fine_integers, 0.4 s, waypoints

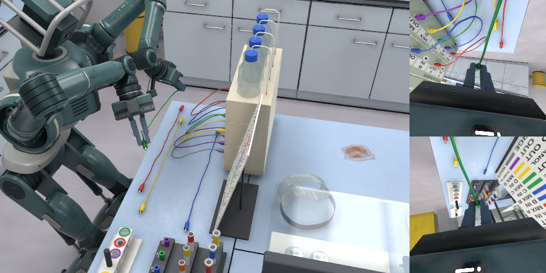R 381 -190 228, 40 -52 -76, 88 45 16, 12. L 384 185 166, 39 51 -76, -88 45 -15, 12. Base. Camera 763 -1109 1048, -17 75 -64, 98 22 0
38141,-19007,22832,13424,20529,-2970,1214,38422,18463,16560,-13465,20629,3034,1215,0,0,0

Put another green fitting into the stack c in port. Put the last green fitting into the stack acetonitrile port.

40957,-15691,28478,10769,21692,-507,29,41300,17996,20074,-10809,21739,576,0,30,1,-3
